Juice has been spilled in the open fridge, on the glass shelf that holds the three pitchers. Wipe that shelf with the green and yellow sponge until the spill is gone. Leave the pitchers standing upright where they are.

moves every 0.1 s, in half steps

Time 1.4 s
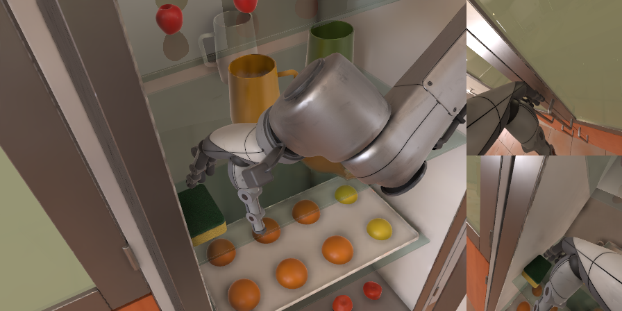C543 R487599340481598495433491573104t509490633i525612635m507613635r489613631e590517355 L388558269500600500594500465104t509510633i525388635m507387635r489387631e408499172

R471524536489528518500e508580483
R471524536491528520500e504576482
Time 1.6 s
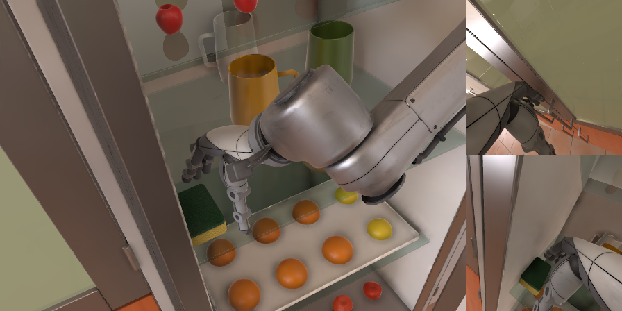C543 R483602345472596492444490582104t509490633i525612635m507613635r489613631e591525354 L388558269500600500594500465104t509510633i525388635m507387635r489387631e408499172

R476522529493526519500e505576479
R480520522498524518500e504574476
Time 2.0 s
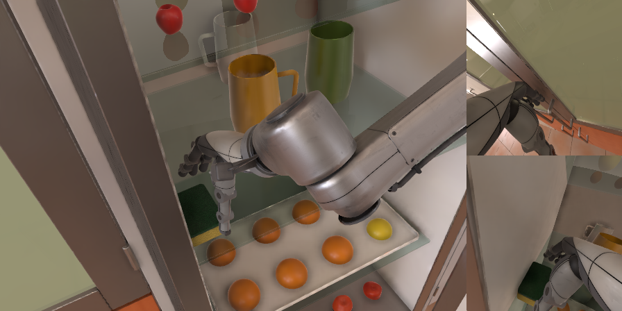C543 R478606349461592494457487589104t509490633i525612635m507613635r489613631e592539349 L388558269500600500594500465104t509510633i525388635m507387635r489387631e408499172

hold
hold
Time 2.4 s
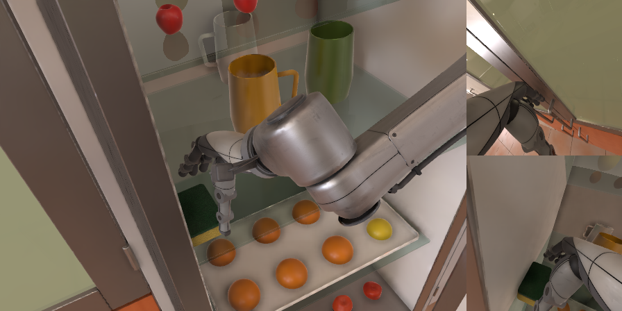C543 R479606349461592495457487589104t509490633i525612635m507613635r489613631e592540349 L388558269500600500594500465104t509510633i525388635m507387635r489387631e408499172

hold
R503496497
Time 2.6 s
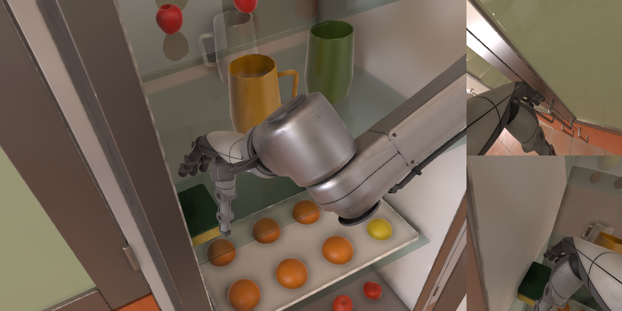C543 R479606349461592495457487589104t509490633i525612635m507613635r489613631e592540349 L388558269500600500594500465104t509510633i525388635m507387635r489387631e408499172

hold
R501496496
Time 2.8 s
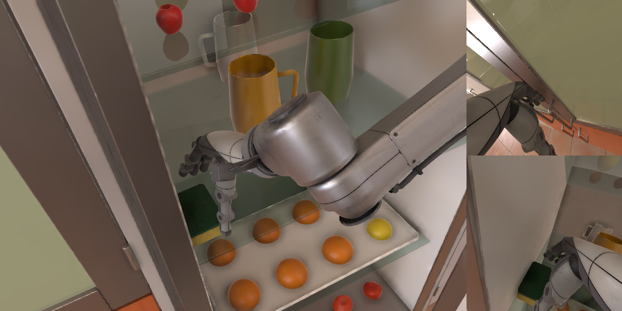C543 R479606349461592495457487589104t509490633i525612635m507613635r489613631e592539349 L388558269500600500594500465104t509510633i525388635m507387635r489387631e408499172

hold
hold
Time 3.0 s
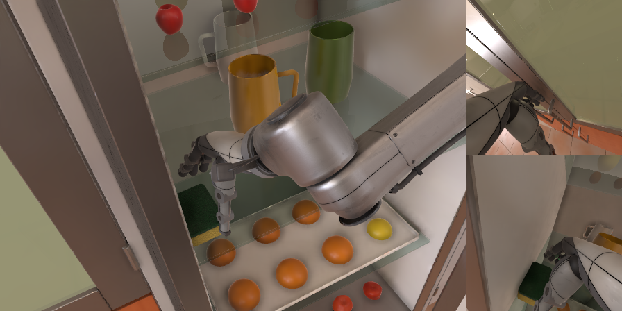C543 R479606349461592495457487589104t509490633i525612635m507613635r489613631e592539349 L388558269500600500594500465104t509510633i525388635m507387635r489387631e408499172

Re501512494
Re514542475
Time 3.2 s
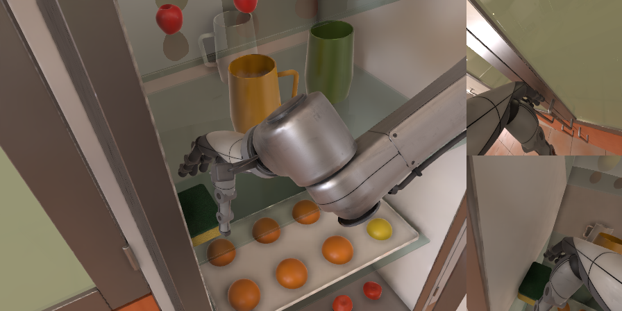C543 R479606349462592494457487589104t509490633i525612635m507613635r489613631e593540349 L388558269500600500594500465104t509510633i525388635m507387635r489387631e408499172

Re523572454
Re522586442
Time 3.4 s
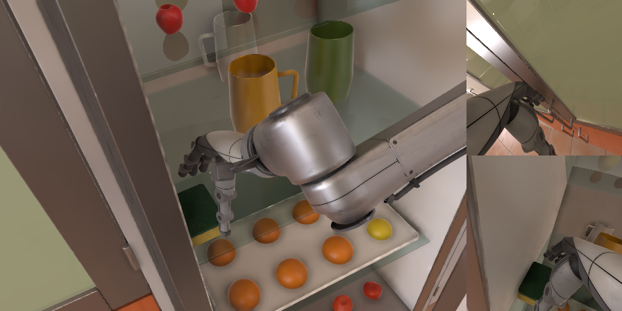C543 R479606349462592494457488589104t509490633i525612635m507613635r489613631e595547344 L388558269500600500594500465104t509510633i525388635m507387635r489387631e408499172

Re518590434
Re509590430
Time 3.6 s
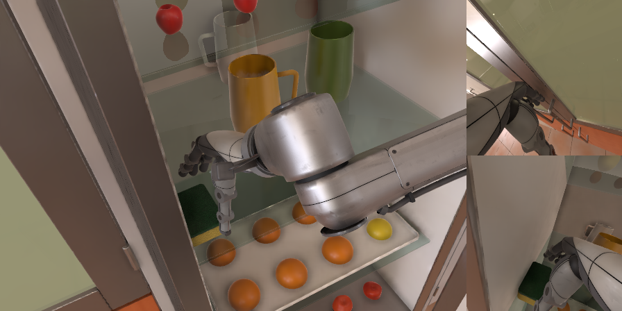C543 R479606349462592494457488589104t509490633i525612635m507613635r489613631e598556337 L388558269500600500594500465104t509510633i525388635m507387635r489387631e408499172

Re501590426
Re494588422
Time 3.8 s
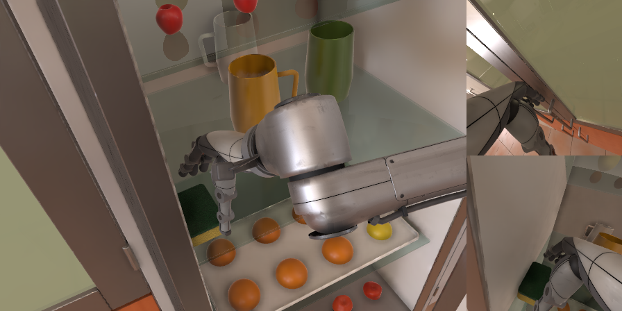C543 R479606349462592494457488589104t509490633i525612635m507613635r489613631e598565329 L388558269500600500594500465104t509510633i525388635m507387635r489387631e408499172

Re485586418
Re477582416
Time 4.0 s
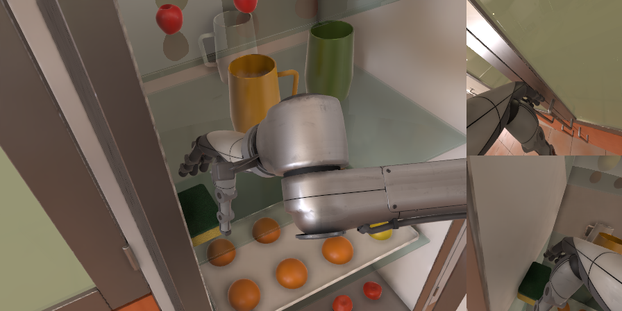C543 R479606349462592494457488589104t509490633i525612635m507613635r489613631e597574321 L388558269500600500594500465104t509510633i525388635m507387635r489387631e408499172

Re467580416
Re460574416
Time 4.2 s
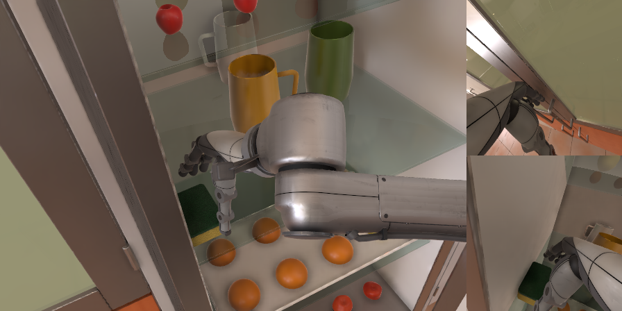C543 R479605349461592494457488589104t509490633i525612635m507613635r489613631e594582312 L388558269500600500594500465104t509510633i525388635m507387635r489387631e408499172

Re467550441
hold
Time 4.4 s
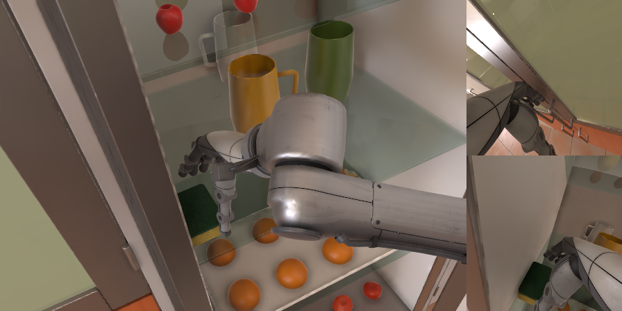C543 R479606349461592494457488589104t509490633i525612635m507613635r489613631e591588305 L388558269500600500594500465104t509510633i525388635m507387635r489387631e408499172

hold
hold
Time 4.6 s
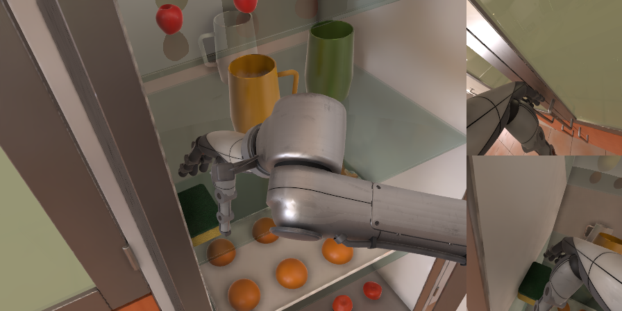C543 R479606349461592494457487589104t509490633i525612635m507613635r489613631e591589304 L388558269500600500594500465104t509510633i525388635m507387635r489387631e408499172

R487504511495500497500
R474510523487500493500
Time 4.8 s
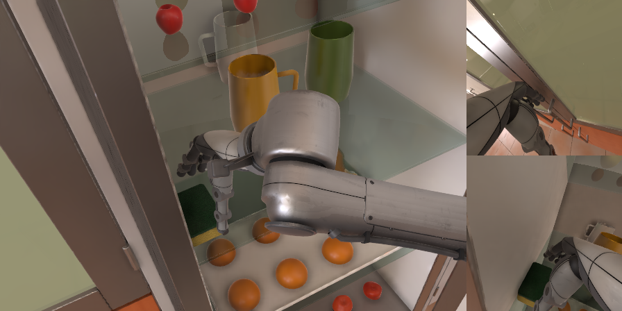C543 R477607350463592492457491590104t509490633i525612635m507613635r489613631e589589306 L388558269500600500594500465104t509510633i525388635m506387635r489387631e408499172

R472526522485500492500
R482542516487502493500
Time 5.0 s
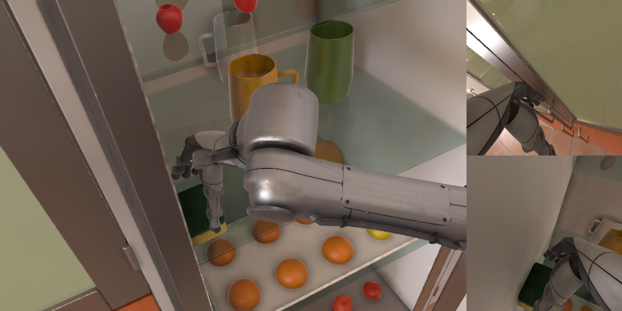C543 R474610353466593486457497590104t509490633i525612635m507613635r489613631e585588310 L388558269500600500594500465104t509510633i525388635m507387635r489387631e408499172

R492546506493502496500
R500538498496500499500
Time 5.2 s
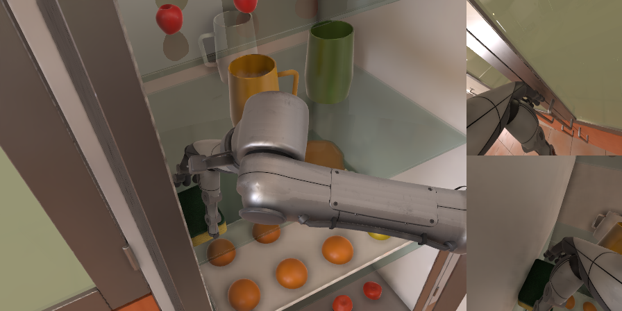C543 R473615353467593484457500590104t509490633i525612635m507613635r489613631e583589310 L388558269500600500594500465104t509510633i525388635m507387635r489387631e408499172

R503522497
hold
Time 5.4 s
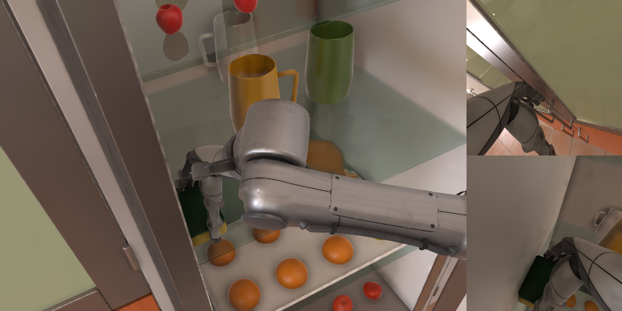C543 R474617353467593484457500590104t509490633i525612635m507613635r489613631e584590309 L388558269500600500594500465104t509510633i525388635m507387635r489387631e408499172

hold
hold
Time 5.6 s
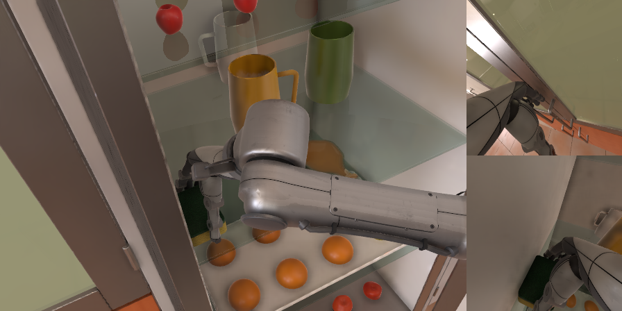C543 R474617353467593484457500590104t509490633i525612635m507613635r489613631e584590309 L388558269500600500594500465104t509510633i525388635m507387635r489387631e408499172

Rt500503501i500497501m500497500r500497500
Rt501507501i500493501m500493500r500493500
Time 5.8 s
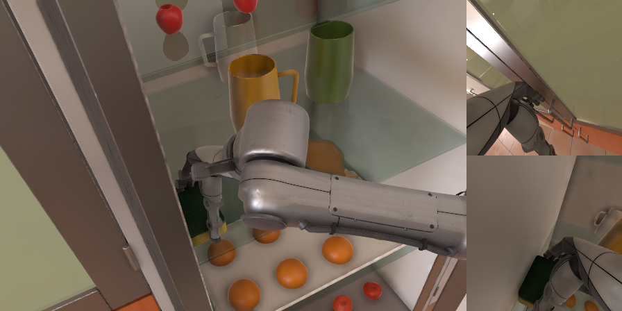C543 R474617353467593484457500590104t509491633i525611635m507611635r489611631e584590309 L388558269500600500594500465104t509510633i525388635m507387635r489387631e408499172

R501498496t502510500i500490500m500490500r500490500
Rt500502500i500499500m500499500r500495500
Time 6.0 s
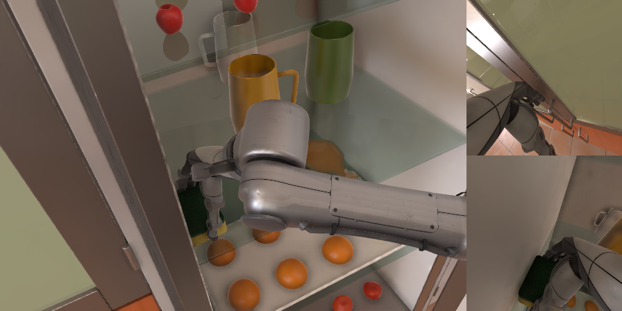C543 R474617353467593484457500590091t510498634i525604636m506605635r489605631e584590309 L388558269500600500594500465104t509510633i525388635m507387635r489387631e408499172

Rt500503500i500501500m500499500r500496500
Rt500505501i500498500m500497500r500495500
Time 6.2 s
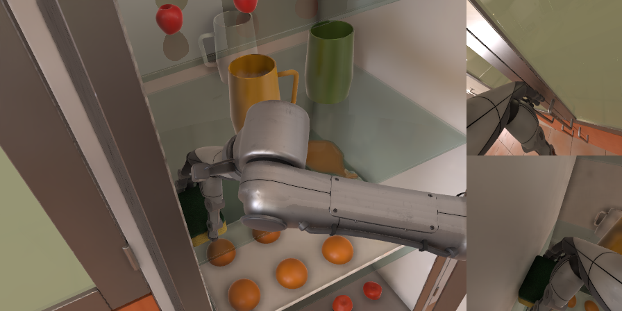C543 R473617353467593484457500590093t510497634i525607636m507606635r489604631e584590309 L388558269500600500594500465104t509510633i525388635m507387635r489387631e408499172

hold
Rt500505500
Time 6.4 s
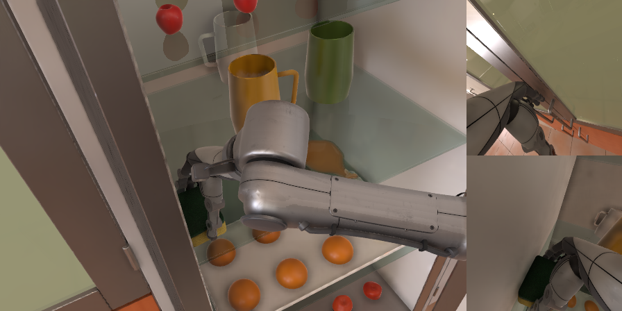C543 R473617353467593484457500590089t510499634i525603636m506604635r489602631e584590309 L388558269500600500594500465104t509510633i525388635m507387635r489387631e408499172

Rt500504500
Rr500498500
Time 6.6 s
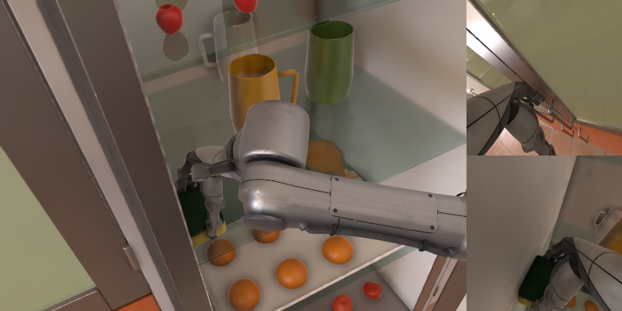C543 R473617353467593484457500590087t510500634i525603636m506603635r489601631e584590309 L388558269500600500594500465104t509510633i525388635m507387635r489387631e408499172

Rt500504500i500498500m500498500r500497500
R515498506500504500500t500504500
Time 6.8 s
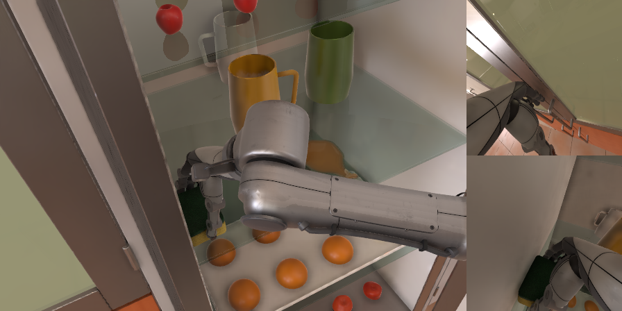C543 R474617353467593484457500590086t510500634i525602636m506603635r489600631e584590309 L388558269500600500594500465104t509510633i525388635m507387635r489387631e408499172

R538500520500510500500t500504500m500498500r500497500
R565502530500518500500t500505500i500498500m500497500r500497500
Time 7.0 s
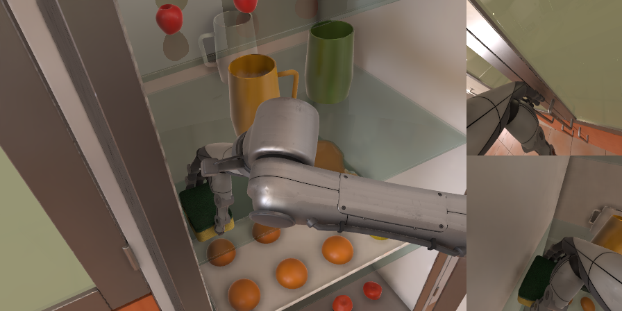C543 R479618356466593485461500592085t510501634i525602635m506602635r489600631e586589308 L388558269500600500594500465104t509510633i525388635m507387635r489387631e408499172

R584500537502526500500r500496500
R595500539502530500500i500497500m500497500
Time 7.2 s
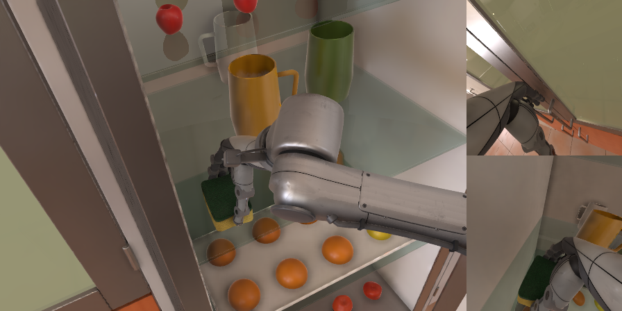C543 R488618361464593489471500596084t511501634i525601635m506601635r489598631e591589304 L388558269500600500594500465104t509510633i525388635m507387635r489387631e408499172

R599500540500532500500r500496500e545490466
R601498543500532498500
